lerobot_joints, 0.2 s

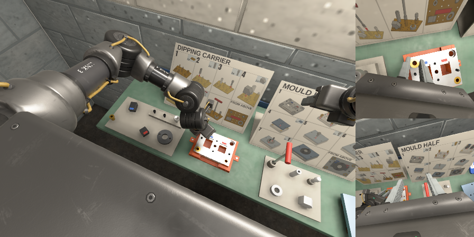R joints 122 28 -117 136 -69 -22 11, 510 -199 365, 57 3 -82, 6 -100 0, 60. L joints 72 18 -111 105 -50 -46 -39, 487 67 68, 41 -19 -89, -42 -91 0, 23. Torso joints 910. Base. Head 25 58. Camera 113 29 731, 48 22 -85, 42 -91 0
{"right_j1.pos": 122.4, "right_j2.pos": 28.1, "right_j3.pos": -117.3, "right_j4.pos": 135.8, "right_j5.pos": -69.1, "right_j6.pos": -22.2, "right_j7.pos": 11.2, "right_grip.pos": 54, "left_j1.pos": 72.1, "left_j2.pos": 17.9, "left_j3.pos": -110.7, "left_j4.pos": 105.1, "left_j5.pos": -50.3, "left_j6.pos": -45.6, "left_j7.pos": -39.3, "left_grip.pos": 21, "t1.pos": 909.9, "forward.pos": 0.0, "left.pos": 0.0, "turn_left.pos": 0.0, "pan.pos": 24.8, "tilt.pos": 58.3}

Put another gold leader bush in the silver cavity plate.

{"right_j1.pos": 122.4, "right_j2.pos": 28.0, "right_j3.pos": -117.3, "right_j4.pos": 135.8, "right_j5.pos": -69.1, "right_j6.pos": -22.2, "right_j7.pos": 11.3, "right_grip.pos": 54, "left_j1.pos": 71.9, "left_j2.pos": 18.0, "left_j3.pos": -110.7, "left_j4.pos": 105.1, "left_j5.pos": -50.1, "left_j6.pos": -45.8, "left_j7.pos": -39.4, "left_grip.pos": 10, "t1.pos": 909.9, "forward.pos": 0.1, "left.pos": 0.0, "turn_left.pos": 0.0, "pan.pos": 24.6, "tilt.pos": 58.3}
